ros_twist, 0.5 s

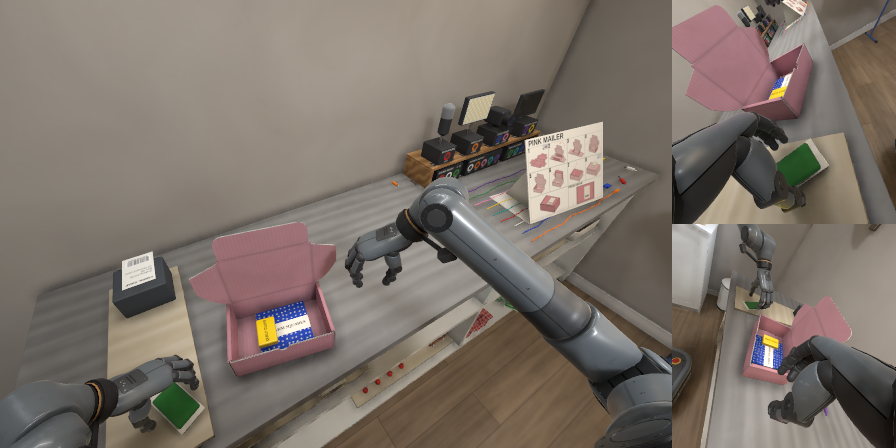R 472 -208 1002, -1 1 -100, 36 93 0, 39, tips 16 19 124, 26 75 125, 6 75 125, -15 75 121. L 414 226 851, 0 0 -100, -67 75 0, 70, tips 17 -3 124, 27 -90 125, 6 -90 125, -16 -90 121. Base. Camera 132 -24 1476, 73 -22 -65, -29 -96 0

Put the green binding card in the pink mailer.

right_twist: {linear: {x: 0.000, y: 0.000, z: 0.000}, angular: {x: 0.00, y: 0.00, z: 0.00}}
right_gripper: {position: 0.039}
right_thumb: {thumb_x: 0.000, thumb_y: 0.000, thumb_z: 0.000}
right_index: {index_x: 0.000, index_y: 0.000, index_z: 0.000}
right_middle: {middle_x: 0.000, middle_y: 0.000, middle_z: 0.000}
right_ring: {ring_x: 0.000, ring_y: 0.000, ring_z: 0.000}
left_twist: {linear: {x: 0.001, y: 0.000, z: -0.036}, angular: {x: 0.00, y: 0.00, z: 0.00}}
left_gripper: {position: 0.071}
left_thumb: {thumb_x: 0.000, thumb_y: 0.000, thumb_z: 0.000}
left_index: {index_x: 0.000, index_y: 0.000, index_z: 0.000}
left_middle: {middle_x: 0.000, middle_y: 0.000, middle_z: 0.000}
left_ring: {ring_x: 0.000, ring_y: 0.000, ring_z: 0.000}
cmd_vel: {linear: {x: 0.000, y: 0.000}, angular: {z: 0.000}}
